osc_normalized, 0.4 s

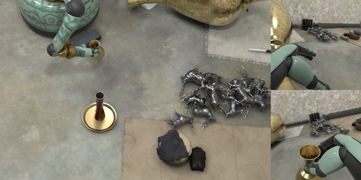R 280 -330 167, 27 81 -53, 96 -29 3, 16, tips 14 22 104, 17 53 105, 4 49 105. L 333 58 150, -6 -78 -62, -99 11 -5, 81, tips 13 10 103, 18 -89 104, 3 -89 105. Camera 624 -1493 1631, -7 56 -83, 97 22 7

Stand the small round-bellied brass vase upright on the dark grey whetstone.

[-0.272, 0.377, 0.033, -0.205, -0.007, 0.367, 0.99, 0.000, 0.000, 0.000, 0.000, 0.000, 0.000, 0.000, 0.000, 0.000, 0.000, 0.000, 0.000, 0.000, 0.000, 0.000, -1.00, 0.000, 0.000, 0.000, 0.000, 0.000, 0.000, 0.000, 0.000, 0.000]
